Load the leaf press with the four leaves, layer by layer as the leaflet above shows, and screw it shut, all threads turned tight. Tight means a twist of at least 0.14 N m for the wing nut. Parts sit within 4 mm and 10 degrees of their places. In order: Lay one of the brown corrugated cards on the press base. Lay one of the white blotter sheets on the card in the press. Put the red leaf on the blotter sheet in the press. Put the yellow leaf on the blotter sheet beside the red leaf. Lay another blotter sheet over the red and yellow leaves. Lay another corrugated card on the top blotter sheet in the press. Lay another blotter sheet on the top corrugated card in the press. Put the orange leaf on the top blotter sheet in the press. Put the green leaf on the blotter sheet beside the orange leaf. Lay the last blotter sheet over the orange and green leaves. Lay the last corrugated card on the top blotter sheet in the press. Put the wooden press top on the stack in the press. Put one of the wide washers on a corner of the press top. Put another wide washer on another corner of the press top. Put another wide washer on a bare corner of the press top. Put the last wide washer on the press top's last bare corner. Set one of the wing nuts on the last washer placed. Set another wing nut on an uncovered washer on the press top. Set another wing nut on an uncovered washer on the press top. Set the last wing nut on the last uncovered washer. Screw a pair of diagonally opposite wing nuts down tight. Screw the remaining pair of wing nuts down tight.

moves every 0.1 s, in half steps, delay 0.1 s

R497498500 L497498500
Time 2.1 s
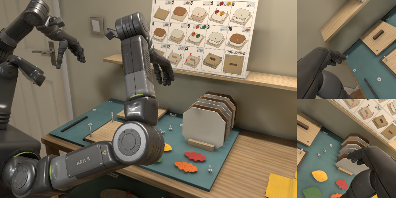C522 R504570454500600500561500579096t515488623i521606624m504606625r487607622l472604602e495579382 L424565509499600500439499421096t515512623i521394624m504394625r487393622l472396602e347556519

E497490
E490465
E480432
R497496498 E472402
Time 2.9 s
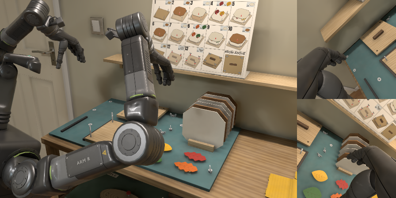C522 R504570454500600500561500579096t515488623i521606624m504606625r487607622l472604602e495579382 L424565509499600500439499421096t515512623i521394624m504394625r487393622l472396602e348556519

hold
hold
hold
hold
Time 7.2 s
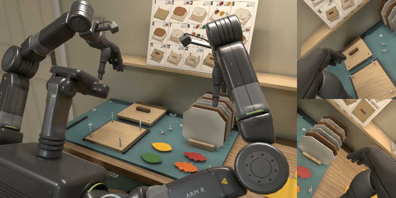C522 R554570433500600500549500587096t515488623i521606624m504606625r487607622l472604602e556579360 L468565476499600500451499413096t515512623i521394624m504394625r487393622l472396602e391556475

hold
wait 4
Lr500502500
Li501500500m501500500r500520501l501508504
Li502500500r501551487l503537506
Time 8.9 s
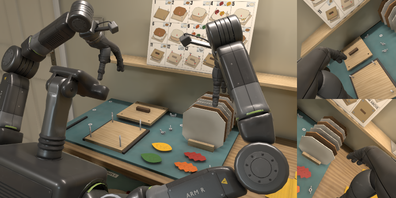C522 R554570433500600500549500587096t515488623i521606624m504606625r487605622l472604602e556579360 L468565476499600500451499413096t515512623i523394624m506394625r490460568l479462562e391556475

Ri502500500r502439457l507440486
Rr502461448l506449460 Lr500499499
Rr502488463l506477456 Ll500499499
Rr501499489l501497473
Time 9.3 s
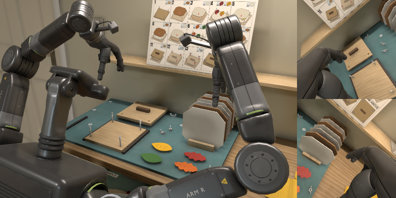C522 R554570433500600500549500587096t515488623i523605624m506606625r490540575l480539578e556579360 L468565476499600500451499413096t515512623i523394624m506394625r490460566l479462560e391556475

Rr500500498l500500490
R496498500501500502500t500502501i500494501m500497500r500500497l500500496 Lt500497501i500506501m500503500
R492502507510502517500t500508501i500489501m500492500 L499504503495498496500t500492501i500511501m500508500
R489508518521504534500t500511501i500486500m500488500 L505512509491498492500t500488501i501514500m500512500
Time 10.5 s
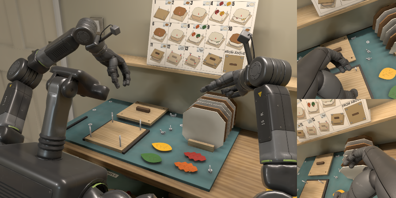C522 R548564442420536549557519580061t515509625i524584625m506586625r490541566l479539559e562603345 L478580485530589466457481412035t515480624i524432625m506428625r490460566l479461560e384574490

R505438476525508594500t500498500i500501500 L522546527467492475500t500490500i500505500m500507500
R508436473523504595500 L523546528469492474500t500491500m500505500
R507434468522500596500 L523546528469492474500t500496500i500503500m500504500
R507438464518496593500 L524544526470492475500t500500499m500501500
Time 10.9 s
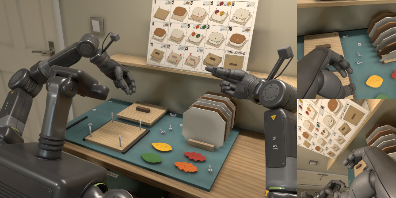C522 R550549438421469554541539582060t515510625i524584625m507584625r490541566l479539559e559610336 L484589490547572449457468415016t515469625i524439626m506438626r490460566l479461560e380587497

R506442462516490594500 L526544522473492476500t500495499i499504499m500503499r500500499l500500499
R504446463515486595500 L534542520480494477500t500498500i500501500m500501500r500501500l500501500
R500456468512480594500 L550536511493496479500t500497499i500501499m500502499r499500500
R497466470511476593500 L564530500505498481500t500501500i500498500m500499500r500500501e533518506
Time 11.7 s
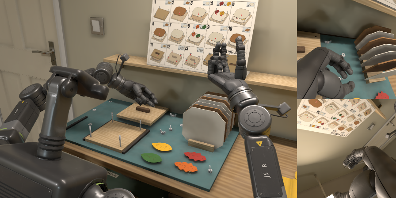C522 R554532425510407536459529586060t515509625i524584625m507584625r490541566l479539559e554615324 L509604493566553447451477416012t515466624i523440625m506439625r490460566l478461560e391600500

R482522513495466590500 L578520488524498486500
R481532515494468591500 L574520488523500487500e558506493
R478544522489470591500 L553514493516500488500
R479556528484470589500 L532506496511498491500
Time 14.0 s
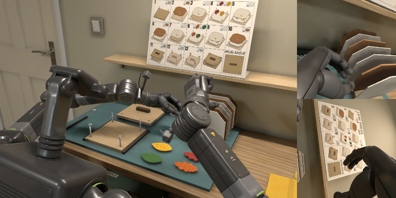C522 R546577441564546562471440574060t515509625i524584625m507584625r490541566l479539559e560606337 L533611489573554459451500413012t515467624i523440625m506439625r490460566l478461560e409603498

R474574494460526584500 L523504485
R471564484458532581500 L520500486
R465554474454538574500 L515500487
R462544469451540569500 L509500492
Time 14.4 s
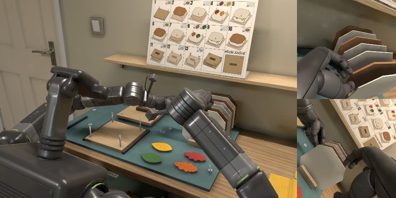C522 R539594438530590532520461590060t515509625i524584625m507584625r490541566l479539559e561598348 L538612486573554459451500413012t515467624i523440625m506439625r490460566l478461560e414603496

R465530467456536552500e498460545 L504500495
R473516472465530536500
R483504482480516518500
hold
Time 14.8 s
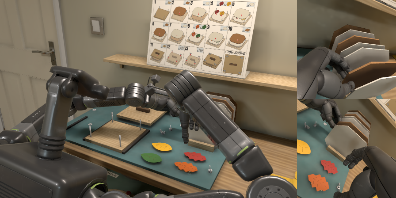C522 R532601431501600501549498587060t515509625i524584625m507584625r490541566l479539559e561592355 L539613485573554459451500413012t515467624i523440625m506441625r490460566l478461560e415603496

Lm501499501
Lm501498501
hold
Lm500498501
hold
R496496500 Lm500498501
Lm500498501
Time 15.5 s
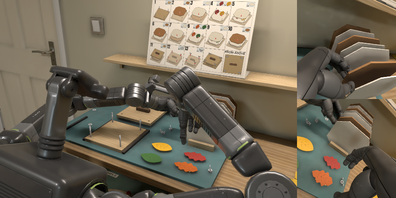C522 R532601430500600500549500587060t515509625i524584625m507584625r490541566l479539559e561592355 L539613485573554459451500413012t515467624i523440625m506440625r490460566l478461560e415603496

hold
hold
Lt500497500i500504500m500505500
hold
Lt500497500i500504500m500506499
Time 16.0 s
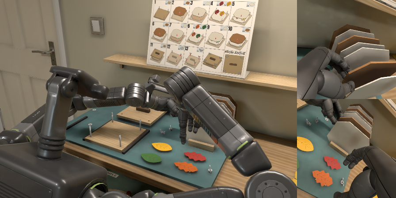C522 R532601430500600500549500587060t515509625i524584625m507584625r490541566l479539559e561592355 L539613485573554459451500413007t515465624i523442625m506444626r490460566l478461560e415603496

Lt500497500i500504500m500506499
Li500504501
Lt500502500i500505500m500500499
Lt500497499i500501499m499502499r500500499
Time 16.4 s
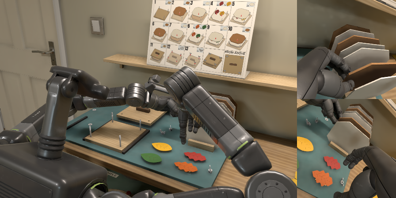C522 R532601430500600500549500587060t515509625i524584625m507584625r490541566l479539559e561592355 L539613485573554459451500413003t515464624i524447626m507447626r490460566l478461560e415603496

Lt501488496i499503497m499506497r500500497l501500498
Lt502481494i498506497m499509496
Lt502481493i498507497m499510495r500500497l501500497
L494494501i498508497r500500497
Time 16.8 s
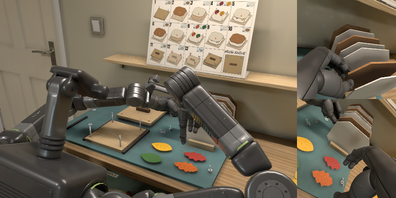C522 R532601430500600500549500587060t515509625i524584625m507584625r490541566l479539559e561592355 L539613485573554459451500413000t515461624i523447625m506447625r490460563l479461557e415603496

L489488504m500511495r500500497l500500498
L476478511r500500497l500500498e481486504
L462470519r500500497l500500498
L447466528
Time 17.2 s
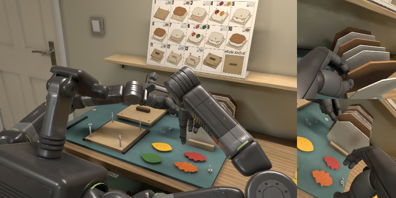C522 R532600430500600500549500587060t515509625i524584625m507584625r490541566l479539559e561592355 L535609488573554459451500413000t516461624i523447625m508448626r491460560l479460555e411601497

L429470537r500499497l500499498
L415472545e426496516
L408472549499502503500e420496513
L407468550496502505500t501483493r499499499l500499498e420498508
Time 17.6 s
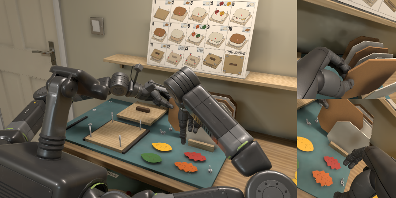C522 R532601431500600500549500587060t515509625i524584625m507584625r490541566l479539559e561592355 L519604497573555459451499413000t516461624i523447625m507448625r491459557l479459553e395600500

L405460551491500505500e427500504
L410460544484500509500e440494499
L418462530477500515500r500498499
L427470513469500522500
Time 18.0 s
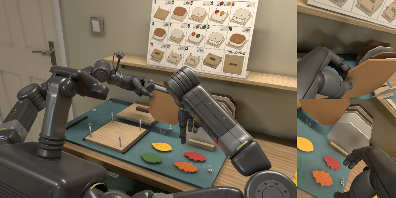C522 R531600430500600500549500587060t515509625i524584625m507584625r490541566l479539559e561592355 L500596505569554453451487414000t516461624i523447625m507448625r490458556l478459551e382598500

L435482498459498530500
L442488487454498533500
L445492480453498535500
L445494480453498535500
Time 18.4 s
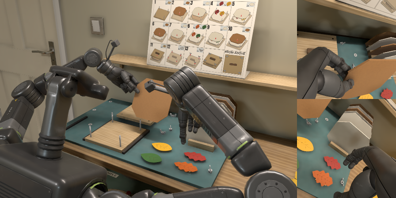C522 R532601431500600500549500587060t515509625i524584625m507584625r490541566l479539559e561592355 L487593503558551437460451423000t516461624i523447625m507448625r490457556l478459551e380594499

L445498483453498535500e506480494
L445504487455496534500e505488497
L446514494460494534500t500483493i499507497m498510494e502498499
L447526500462492535500
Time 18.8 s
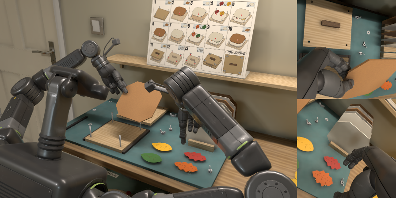C522 R532601430500600500549500587060t515509625i524584625m507584625r490541566l479539559e561592355 L475594500549542423477421443000t516461624i523447625m507448625r490457556l478459551e380592498

L445530504462492535500
L445532504464492534500
L446534505466492533500
L447532504466492533500
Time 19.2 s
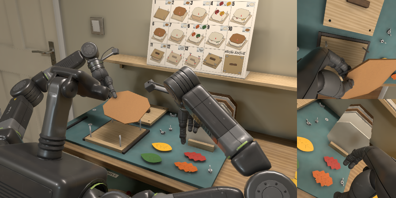C522 R531600431500600500549500587060t515509625i524584625m507584625r490541566l479539559e561592355 L464600501545532417502406465000t516461624i524447625m507449625r490457556l478459551e379595499

L449530503467492530500
L458524503473494525500
L469518502480498518500
L481508499488500511500
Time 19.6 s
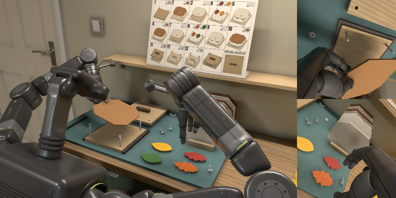C522 R531600431500600500549500587060t515509625i524584625m507584625r490541566l479539559e561592355 L455606502544523413521403485000t516461624i524447625m507449625r490457556l478459551e377598500

hold
hold
hold
hold
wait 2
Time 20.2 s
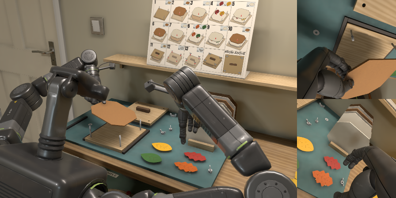C522 R531601431500600500549500587060t515509625i524584625m507584625r490541566l479539559e561592355 L455606502543522412523403487000t516461624i524447625m507449625r490457556l478459551e377599500

L499498498
L501498497
Le501494497
Lt499483493i499506498
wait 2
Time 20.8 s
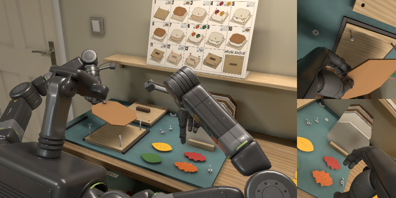C522 R531600430500600500549500587060t515509625i524584625m507584625r490541566l479539559e561592355 L455606501543522412523403487000t516461624i524447625m507448625r490457556l478459551e377598499

L498508501503500498500
L498518505506500494500
L499534507509502492500
L499544510511502491500
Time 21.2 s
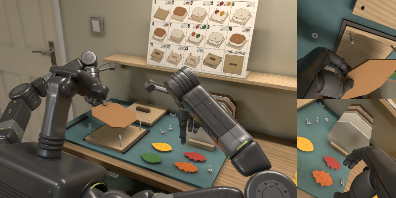C522 R532601430500600500549500587060t515509625i524584625m507584625r490541566l479539559e561592355 L455610502543524413520403483000t516461624i524447625m507448625r490457556l478459551e376600500

L498552505509502492500
L498552501
L497544499
L500532500
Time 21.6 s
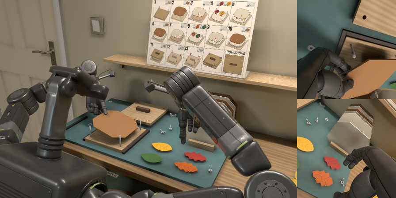C522 R531601431500600500549500587060t515509625i524584625m507584625r490541566l479539559e561592355 L455621503543526414516403479000t516461624i524447625m507448625r490457556l478459551e372605500

L499522498
L499514498
hold
hold
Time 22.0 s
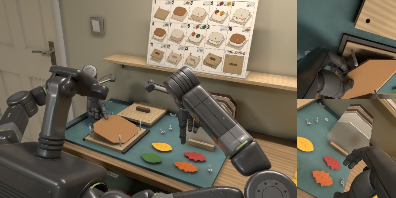C522 R531600431500600500549500587060t515509625i524584625m507584625r490541566l479539559e561592355 L455625503543526414516404479000t516461624i524447625m507448625r490457556l478459551e372607500

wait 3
L498498497512500505500t500491497i499503499m499505497
L500498496522502511500t499500500i500501500m500501500
L502496492529502516500t500501500i500499500m500499500e512466498
L504498491533502518500t500502500i500498500m500499500
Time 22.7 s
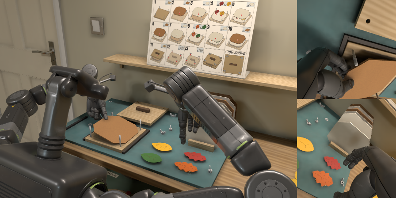C522 R531600431500600500549500587060t515509625i524584625m507584625r490541566l479539559e561592355 L455625503541536417521407470001t516463624i524446626m508447626r490457556l478459551e372603500

L502498492536502519500m500498499
L501498493536502519500t500502500i500497500m500498500
L501498493536502519500t499509500i500491500m500488499r500502504l500500502
L501500493538502518500t499515501i500486500m499484500l500501503
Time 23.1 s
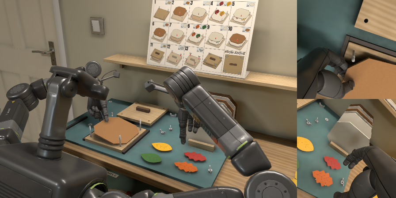C522 R531600431500600500549500587060t515509625i524584625m507584625r490541566l479539559e561592355 L455626502533562429532421447007t516465624i524443625m508444625r490457556l478459551e375596499

L498500492537502516500t499513500i500487500m499485500r500502507l501502506e513460490
L494500497532502516500t500507500l500501503e509454488
L485500502526502513500r500500503
L479500507517500509500r500500502l500500502
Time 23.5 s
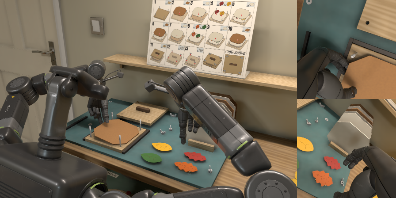C522 R532600430500600500549500587060t515509625i524584625m507584625r490541566l479539559e561591355 L455627502524581446540441429036t515479624i524428625m507427625r490460563l478460556e376588497

L478500510r500500502
L486492508r500500502e491494496
L487476505l501500502e491476489
L487456505e493464483
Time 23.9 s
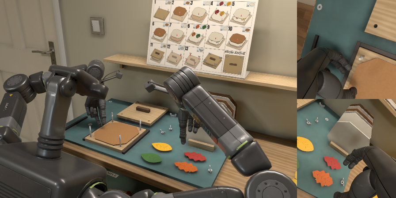C522 R532601431500600500549500587060t515509625i524584625m507584625r490541566l479539559e561592355 L451627504522584450541446427037t515479624i524428625m507427625r490459565l478460558e374586495

L494436501501502497500e501468486
L507426496502506492500e508474489
L525434488503510480500e507480492
L543450483505516468500
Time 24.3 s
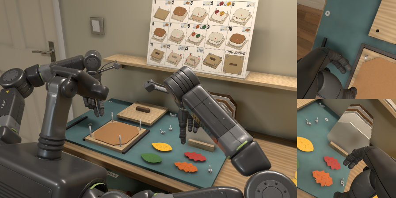C522 R531600430500600500549500587060t515509625i524584625m507584625r490541566l479539559e561592355 L451614504524583450537445425037t515479624i524428625m507427625r490459566l479460559e374580493

L556466478505520456500
L566474474507524450500
L569478472507526448500
L569478472506526446500
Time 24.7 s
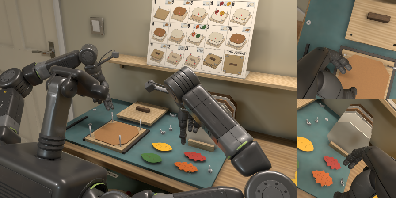C522 R532601431500600500549500587060t515509625i524584625m507584625r490541566l479539559e561592355 L465607500541575448507441419037t515479624i524428625m507427625r490459566l479460559e372583494

L570478474506524446500
L572480473506524446500
L575484474508524449500
L578490475511520455500
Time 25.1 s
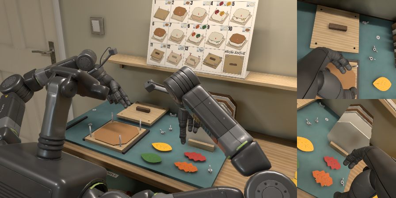C522 R532600431500600500549500587060t515509625i524584625m507584625r490541566l479539559e561592355 L481602494557559443471449419037t515479624i524428625m507427625r490459566l479460559e373592497

L586502474518514462500
L594516475525508470500
L600526474528504477500e563504506
L600528474530500481500
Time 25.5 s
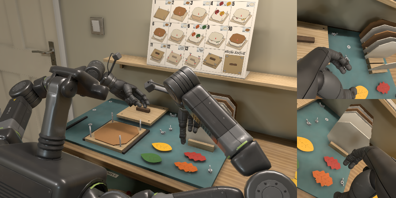C522 R532601431500600500549500587060t515509625i524584625m507584625r490541566l479539559e561592355 L500604490565553445453471417037t515479624i524428625m507427625r490459566l479460559e383595499

L596528476530500481500
L588528478529500482500
L566522483523498487500
L542514488514498492500
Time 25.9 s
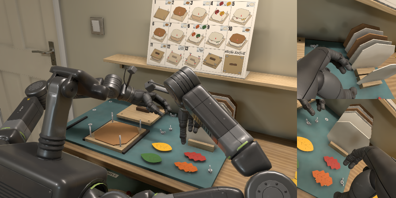C522 R532601430500600500549500587060t515509625i524584625m507584625r490541566l479539559e561592355 L520610485571555456450495414037t515479624i524428625m507427625r490459566l479460559e397597499

L518504495
L505502497
L498498501
hold
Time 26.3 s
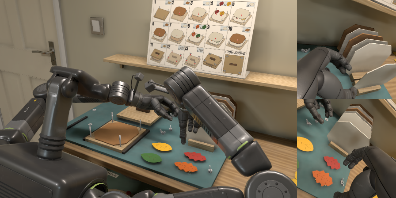C522 R532600430500600500549500587060t515509625i524584625m507584625r490541566l479539559e561592355 L524611484573555458450500413037t515479624i524428625m507427625r490459566l479460559e400597499

L499498498502500499500t500498500i499503500m500503500
L503500496t500492500i499509500m500508500e508498498
L508502493t500489500i500511500m500512500e510494497
L515504489t500490500i500506500m500505500
